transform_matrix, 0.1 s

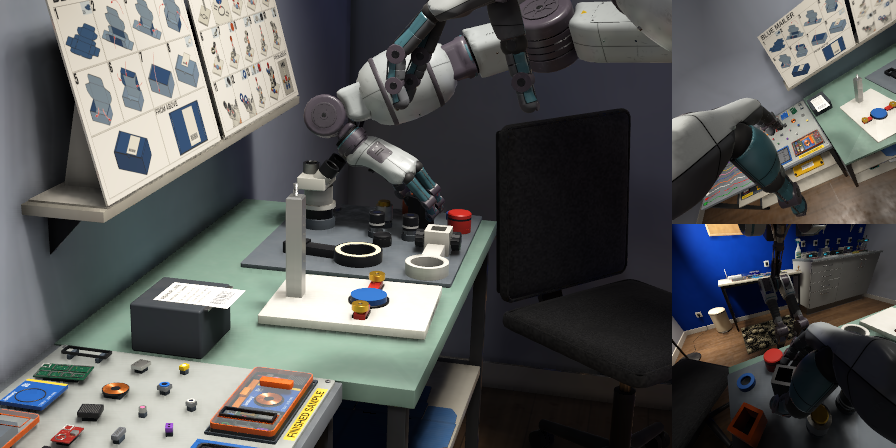R 727 -371 57, -41 -42 -81, -73 68 1, 56, tips 21 19 153, 30 96 155, 6 96 154. L 567 445 426, 0 0 -100, -100 0 0, 119, tips 22 14 152, 30 -130 154, 6 -130 154. Base. Camera 436 1715 662, 21 -93 -30, -98 -22 1
right matrix: -0.547 -0.732 -0.405 0.727 -0.601 0.681 -0.418 -0.371 0.582 0.015 -0.813 0.057; gripper: 0.056; thumb: 0.021 0.019 0.153; index: 0.030 0.096 0.155; middle: 0.006 0.096 0.154
left matrix: -0.001 -1.000 0.002 0.567 -1.000 0.001 -0.002 0.445 0.002 -0.002 -1.000 0.426; gripper: 0.119; thumb: 0.022 0.014 0.152; index: 0.030 -0.130 0.154; middle: 0.006 -0.130 0.154
base: 0.000 0.000 0.000

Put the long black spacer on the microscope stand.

right matrix: -0.548 -0.732 -0.404 0.727 -0.601 0.681 -0.418 -0.371 0.581 0.013 -0.814 0.057; gripper: 0.047; thumb: 0.021 0.024 0.153; index: 0.030 0.091 0.155; middle: 0.006 0.091 0.154
